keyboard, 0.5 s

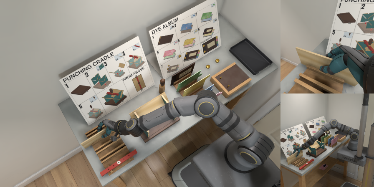R -222 1098 325, -54 76 -35, -55 0 84, 20, tips 13 23 105, 18 56 106, 3 56 105. Base. Camera 1155, -3 90 44, 100 3 0

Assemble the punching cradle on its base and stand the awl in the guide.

> x12 thumb 0 6 0 index 0 -6 0 middle 0 -5 0
